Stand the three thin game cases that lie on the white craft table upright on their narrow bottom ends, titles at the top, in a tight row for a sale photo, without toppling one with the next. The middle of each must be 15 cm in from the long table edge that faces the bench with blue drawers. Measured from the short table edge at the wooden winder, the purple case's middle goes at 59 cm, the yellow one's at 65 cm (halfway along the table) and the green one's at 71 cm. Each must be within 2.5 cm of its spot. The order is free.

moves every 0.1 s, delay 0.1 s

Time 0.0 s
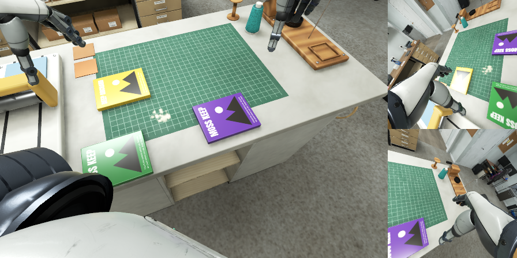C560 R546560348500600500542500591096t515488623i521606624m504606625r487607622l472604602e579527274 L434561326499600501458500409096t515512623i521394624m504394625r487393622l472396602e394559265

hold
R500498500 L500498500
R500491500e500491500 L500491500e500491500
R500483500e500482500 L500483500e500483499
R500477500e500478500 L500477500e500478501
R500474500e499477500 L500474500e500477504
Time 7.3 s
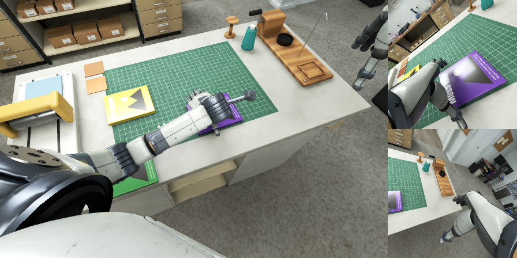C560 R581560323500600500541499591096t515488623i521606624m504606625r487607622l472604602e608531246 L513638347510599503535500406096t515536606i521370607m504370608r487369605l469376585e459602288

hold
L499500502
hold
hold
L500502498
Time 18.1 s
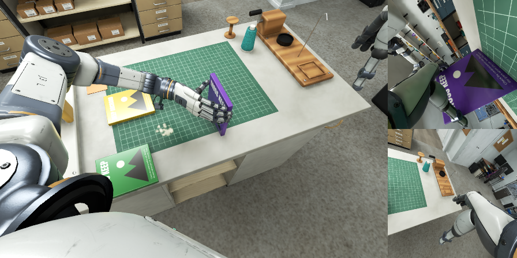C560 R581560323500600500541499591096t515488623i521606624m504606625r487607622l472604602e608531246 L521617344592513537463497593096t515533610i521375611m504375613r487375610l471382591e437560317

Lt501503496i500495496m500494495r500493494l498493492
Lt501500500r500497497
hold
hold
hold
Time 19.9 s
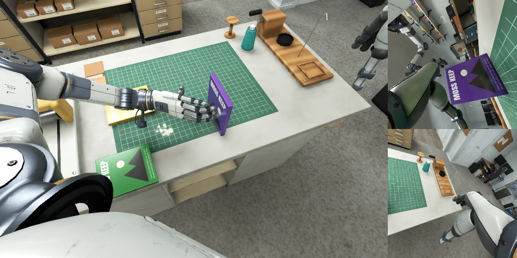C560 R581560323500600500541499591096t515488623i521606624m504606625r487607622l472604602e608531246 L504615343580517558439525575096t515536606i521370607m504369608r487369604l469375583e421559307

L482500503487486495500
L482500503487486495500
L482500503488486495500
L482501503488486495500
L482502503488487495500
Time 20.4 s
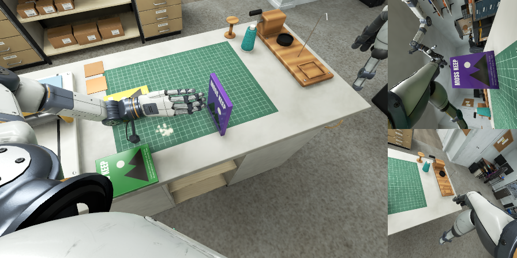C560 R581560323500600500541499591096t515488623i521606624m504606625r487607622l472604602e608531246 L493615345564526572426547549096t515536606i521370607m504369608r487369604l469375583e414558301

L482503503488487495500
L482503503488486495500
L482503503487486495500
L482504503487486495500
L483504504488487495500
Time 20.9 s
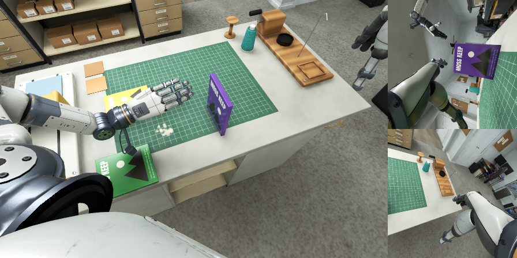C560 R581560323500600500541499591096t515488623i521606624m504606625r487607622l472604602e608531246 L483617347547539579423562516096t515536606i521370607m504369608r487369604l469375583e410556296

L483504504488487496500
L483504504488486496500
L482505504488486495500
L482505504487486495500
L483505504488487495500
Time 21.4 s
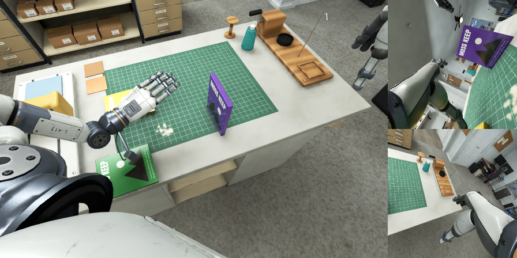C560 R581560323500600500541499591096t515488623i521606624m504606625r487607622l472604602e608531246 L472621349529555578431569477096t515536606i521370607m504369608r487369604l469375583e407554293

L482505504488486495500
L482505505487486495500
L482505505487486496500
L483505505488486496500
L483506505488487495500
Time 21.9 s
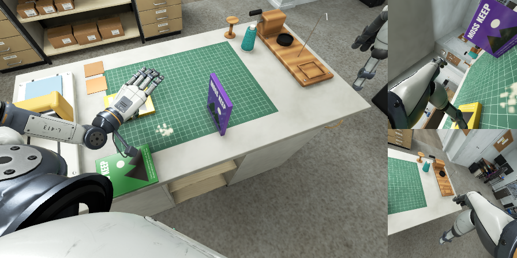C560 R581560323500600500541499591096t515488623i521606624m504606625r487607622l472604602e608531246 L463624351517570570446566448096t515536606i521370607m504369608r487369604l469375583e405551290

L483506505488487495500
L482506505488486495500
L482506505487486496500
L483506505487486495500
L483506505488486495500
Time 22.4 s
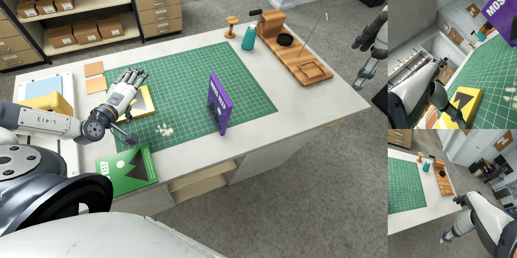C560 R581560323500600500541499591096t515488623i521606624m504606625r487607622l472604602e608531246 L453628353508583555468554422096t515536606i521370607m504369608r487369604l469375583e403549288

L483507506488486496500
L483507506487486496500
L483507505487486495500
L484507505488486495500
L484508505488486496500
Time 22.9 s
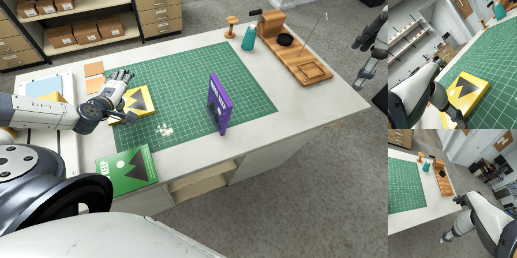C560 R581560323500600500541499591096t515488623i521606624m504606625r487607622l472604602e608531246 L443632355504594533498534406096t515536606i521370607m504369608r487369604l469375583e403547287

L485508505487486496500
L486508505487487495500
L486508505488487495500
L487508504488486496500
L490507503489487496500
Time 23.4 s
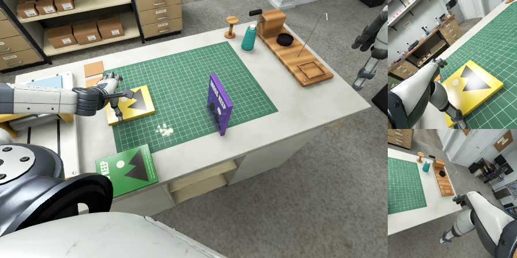C560 R581560323500600500541499591096t515488623i521606624m504606625r487607622l472604602e608531246 L435637357507599512525510404096t515536606i521370607m504369608r487369604l469375583e404548289

L492506502491491497500
L494504502494494498500
hold
hold
hold
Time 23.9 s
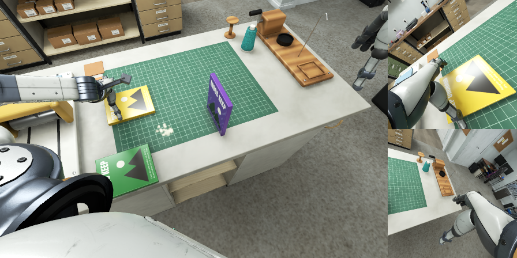C560 R581560323500600500541499591096t515488623i521606624m504606625r487607622l472604602e608531246 L433638358510599504534500406096t515536606i521370607m504369608r487369604l469375583e405548290

L500502498
L499505496500500499500
L499508495
L499509496
L500511497
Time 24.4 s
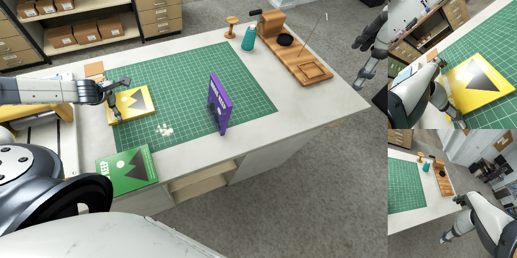C560 R581560323500600500541499591096t515488623i521606624m504606625r487607622l472604602e608531246 L432641356511599504534500406096t515536606i521370607m504369608r487369604l469375583e405549291

L499511499
L499509500
L500506500
hold
hold
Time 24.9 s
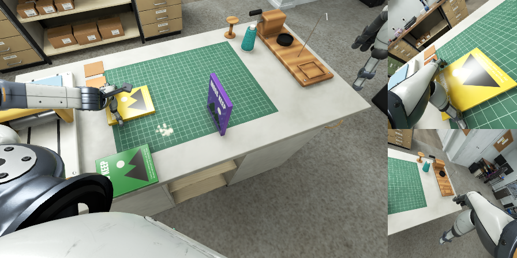C560 R581560323500600500541499591096t515488623i521606624m504606625r487607622l472604602e608531246 L432645356511599504534500406096t515536606i521370607m504369608r487369604l469375583e406551292

Lt500496505i500506505m500505505r500505505l501504505
Lt500495505
Li500506504m500505504r500505504l501505505
Lt500497503i500501500m500506504r500506504l502505505
Lt500498502i500499499m500505504r500505504l501504504
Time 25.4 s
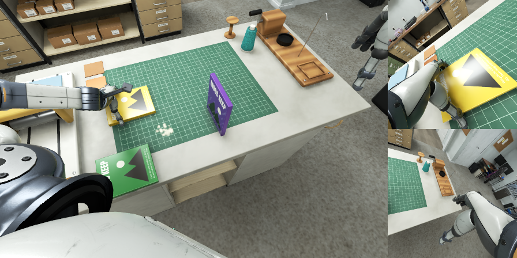C560 R581560323500600500541499591096t515488623i521606624m504606625r487607622l472604602e608531246 L432645356511599504534500406096t515532611i521376611m504375613r487375609l471381590e406551292

Lt500497502m500505504r500504504l501502502
Lt500497502m500505504r500504503l500503503
Lt500496502m500499499r500505504l500503503
Lt500497501i500502501m500502500r500502501l500502502
Lt500488506i499507504m500505501r500503501
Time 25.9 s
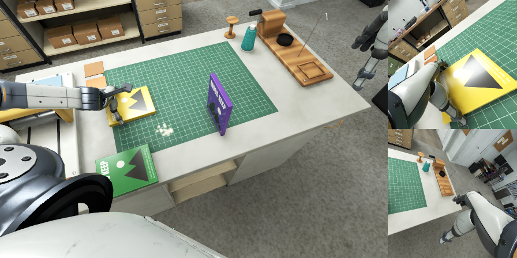C560 R581560323500600500541499591096t515488623i521606624m504606625r487607622l472604602e608531246 L432645356511599504534500406096t516529613i521375610m504379616r487380614l472385594e406551292

Lt500478510i499511506m500509503r500504502
Lt500476510i499511505r500505502
Lt500476510i500509504m500509503
Lt500477509i500510505m500511504r501507503l500501501
hold
Lm500511503
hold
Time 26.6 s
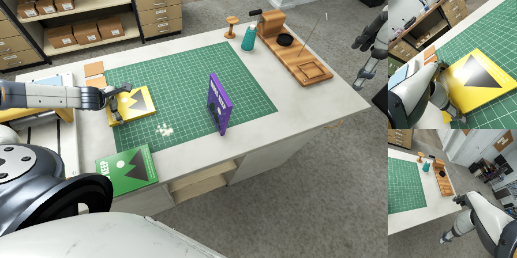C560 R581560323500600501541499591096t515488623i521606624m504606625r487607622l472604602e608531246 L432645356511599504534500406096t516526616i521379614m504380617r487380614l472386595e406551292

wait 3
Lt498478508r500508503
hold
Lt499483506i500508503m501508502r500506503
Lt499494503i500503501m500503501r500502501
Lt500501499i500499499m500499499r500499499l500499499
Lt500502499i500497498m500497498r500497497l500497497
L500501500t500505496i500495496m500495496r500497497l500495495
Lt499506494i500493495m500494494r501495495l498492492
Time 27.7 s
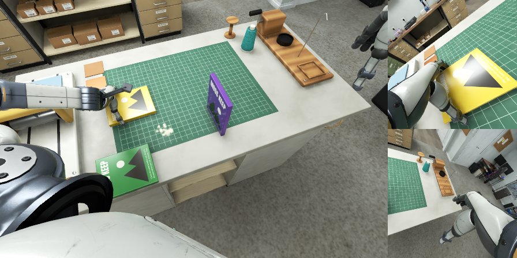C560 R581560323500600500541499591096t515488623i521606624m504606625r487607622l472604602e608531246 L432645356511599504534500406096t517528614i521377612m504377615r487378612l472385594e406551292

Li500496498m500496496r501494495
Li500500501l499496496
Lt499500500r500498499
hold
L500499500t500499502i500506504m500505504r500505504l502504505
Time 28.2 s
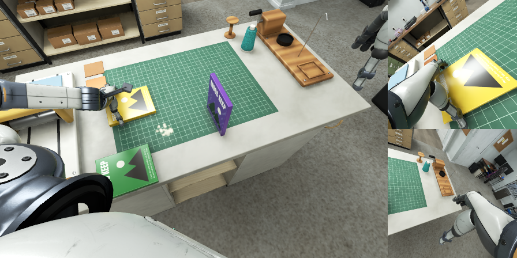C560 R581560323500600500541499591096t515488623i521606624m504606625r487607622l472604602e608531246 L432645356511599504534500406096t515533609i521373610m504373611r488372607l470377586e406551292

Lt500495504i501506504r500506504
L500499500i501505504m500505504r500505504l501504505
Lt500496503i500504503m500505504r500505504l501504504
Lt500501499i500499499l500504504
Lt500503498m500505504r500505504l500505505
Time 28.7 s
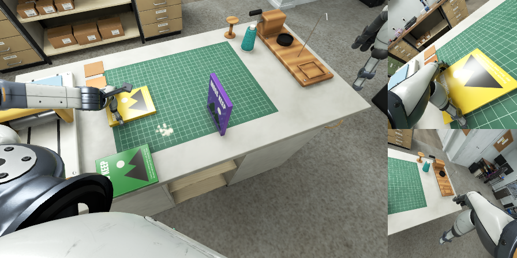C560 R581560323500600500541499591096t515488623i521606624m504606625r487607622l472604602e608531246 L432645356511599504534500406096t515530612i521379614m504380617r488380613l472384594e406551292

Lt500498501i500502501m500501500r500505503l500503503
Lt500488507i500508505m500503500
Lt500478511i499514506m500505500r500504502
Lt500475511i499514505m500507501r500505502
Lt500475510i500514505m500508502
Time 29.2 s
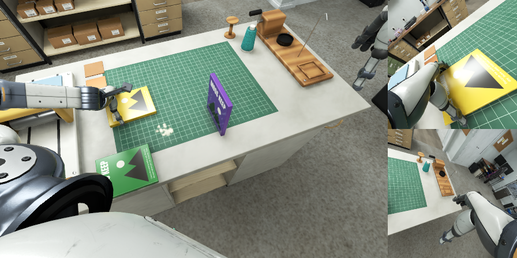C560 R581560323500600501541499591096t515488623i521606624m504606625r487607622l472604602e608531246 L432645356511599503534500406096t516528614i521382615m504382617r488383616l472388597e406550292

Li500514506m500509503r500506502l500501500
hold
Li500515506
hold
Lt498478508m501510503
L500500501
L500499501
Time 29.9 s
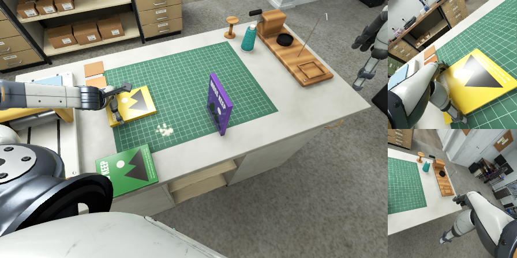C560 R581560323500600501541499591096t515488623i521606624m504606625r487607622l472604602e608531246 L432645356511599503534499406096t517526616i521381616m504381618r487382615l473392600e406550292

L500498501t497479507i500516506r501507503
L500497500
L500495500
L501494499501502501500t496481507m501511503r501508503
L504491499504505501500
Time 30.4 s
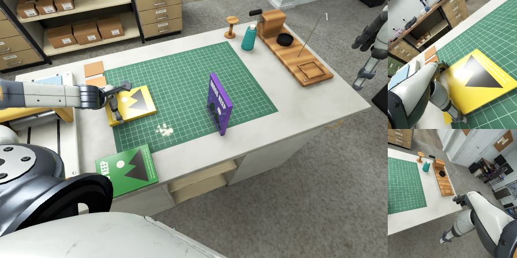C560 R581560323500600500541499591096t515488623i521606624m504606625r487607622l472604602e608531246 L432643356510599504534500406096t517526616i521381615m504381618r488382615l473392600e405549291

L506488498506507502500
L508486496509509504500
L511486496512512504500
L513487496513513504500t497482506m500511503r500509503
L513488495512513504500
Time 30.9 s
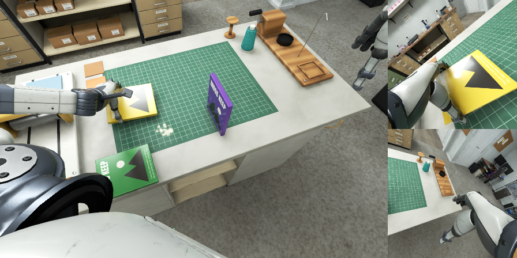C560 R581560323500600500541499591096t515488623i521606624m504606625r487607622l472604602e608531246 L437636355506598519517517403096t515526616i521381616m504381618r488382615l473392600e403547287

L514487495512513505500
L515486495513514505500
L515487495513513504500
L515488495512513504500t495484506m501512503
L516488495512514505500
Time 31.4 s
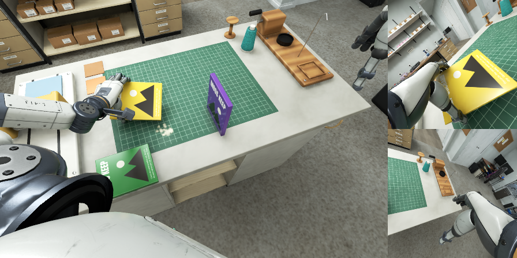C560 R581560323500600500541499591096t515488623i521606624m504606625r487607622l472604602e608531246 L445629353505592540491540409096t516526616i521381616m504381618r488382615l473392599e402546285

L516488495512513505500
L517489494512513504500
L517489494513513504500
L516489495513513504500t497485505r500510504
L516490495512513504500
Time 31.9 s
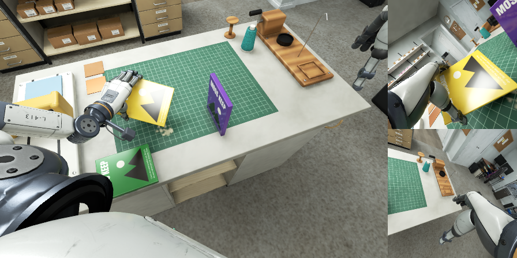C560 R581560323500600500541499591096t515488623i521606624m504606625r487607622l472604602e608531246 L454622351509580559465558426096t515526616i521381616m504382618r488383615l473392599e402546285

L517490495512514505500
L517490495512513505500
L517491495512513504500
L516491495512513504500
L516491495513514504500t495486505r501511504
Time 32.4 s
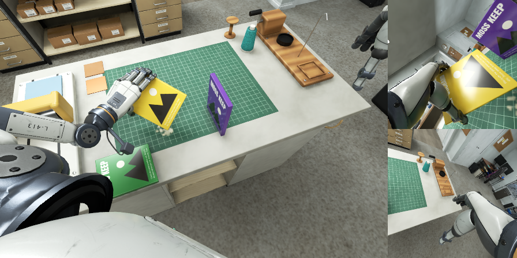C560 R581560323500600500541499591096t515488623i521606624m504606625r487607622l472604602e608531246 L463616349519566572444568453096t516526616i521381616m504382618r488383616l473391599e403548286

L517491495513514505500
L517492496512513505500
L517492496512513504500
L516492496512513504500
L516492496512513504500
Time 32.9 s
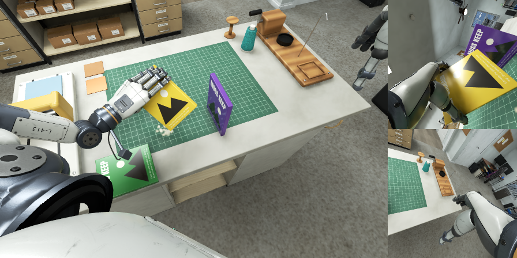C560 R581560323500600500541499591096t515488623i521606624m504606625r487607622l472604602e608531246 L473611346533551580429569485096t516526616i521381616m504382618r488383616l473391599e404550288

L517493496513513504500
L517494496513513504500e505504509
L516495496512513505500e506503509
L517495497512513505500i500516506m500513503r501512505
L516498496512513505500
